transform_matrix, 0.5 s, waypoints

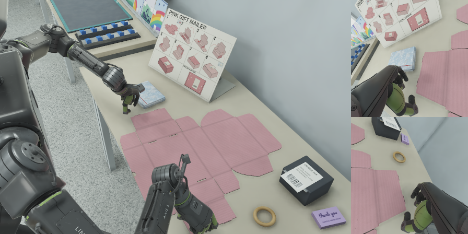R 420 -294 841, -9 10 -99, 68 -72 -13, 24, tips 16 20 106, 16 74 107, 6 43 74, -10 40 66, -21 39 60. L 429 290 840, -11 -9 -99, -72 -68 14, 25, tips 16 -19 106, 17 -74 107, 6 -44 74, -10 -40 66, -21 -39 59. Base. Camera 149 -746 1733, 32 68 -66, 90 -43 -1
right matrix: 0.727 0.681 -0.088 0.420 0.687 -0.720 0.098 -0.294 0.003 -0.131 -0.991 0.841; gripper: 0.024; thumb: 0.016 0.020 0.106; index: 0.016 0.074 0.107; middle: 0.006 0.043 0.074; ring: -0.010 0.040 0.066; little: -0.021 0.039 0.060
left matrix: 0.689 -0.717 -0.106 0.429 -0.725 -0.683 -0.089 0.290 -0.008 0.138 -0.990 0.840; gripper: 0.025; thumb: 0.016 -0.019 0.106; index: 0.017 -0.074 0.107; middle: 0.006 -0.044 0.074; ring: -0.010 -0.040 0.066; little: -0.021 -0.039 0.059
base: 0.000 0.000 0.000

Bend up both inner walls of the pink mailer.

right matrix: 0.725 0.683 -0.088 0.420 0.689 -0.719 0.094 -0.293 0.001 -0.129 -0.992 0.826; index: 0.016 0.075 0.107
left matrix: 0.689 -0.717 -0.111 0.428 -0.725 -0.682 -0.095 0.284 -0.008 0.146 -0.989 0.827; thumb: 0.017 -0.019 0.106; index: 0.016 -0.074 0.108
